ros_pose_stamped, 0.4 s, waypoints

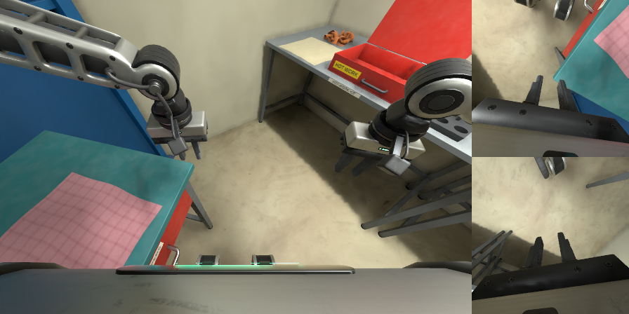R 308 -274 968, 0 0 -100, 28 96 0, 30. L 353 118 966, 0 0 -100, -7 100 0, 30. Base. Head 0 55. Camera 112 0 1298, 57 0 -82, 0 -100 0
right_pose: {position: {x: 0.3083, y: -0.2741, z: 0.9675}, orientation: {x: -0.143, y: -0.990, z: 0.000, w: 0.002}}
right_gripper: {position: 0.0298}
left_pose: {position: {x: 0.3529, y: 0.1177, z: 0.9665}, orientation: {x: -0.037, y: 0.999, z: 0.001, w: 0.001}}
left_gripper: {position: 0.0299}
base: {forward: 0.0000, left: 0.0000, turn_left: 0.000}
head: {pan: -0.002, tilt: 0.960}

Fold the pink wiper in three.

right_pose: {position: {x: 0.3082, y: -0.2737, z: 0.9676}, orientation: {x: -0.141, y: -0.990, z: 0.000, w: 0.002}}
left_pose: {position: {x: 0.3529, y: 0.1169, z: 0.9661}, orientation: {x: -0.032, y: 0.999, z: -0.002, w: 0.000}}
base: {forward: 0.0003, left: 0.0000, turn_left: 0.212}
